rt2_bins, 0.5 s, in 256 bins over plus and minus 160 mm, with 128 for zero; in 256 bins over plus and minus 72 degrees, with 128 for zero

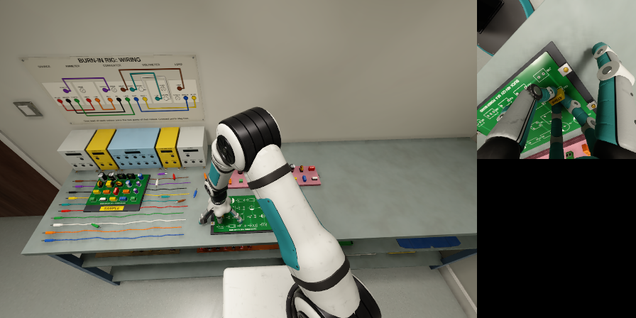R 456 246 33, 0 -1 -100, 100 -3 0, 9, tips 0 -11 147, 89 -29 145, 7 10 146, -7 10 146, -89 -29 145. Base. Camera 21 186 921, 66 -3 -75, -4 -100 0

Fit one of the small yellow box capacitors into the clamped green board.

0 128 128 126 128 128 128 255 128 128 128 128 128 128 129 128 129 127 128 129 128 128 128 128 128 128
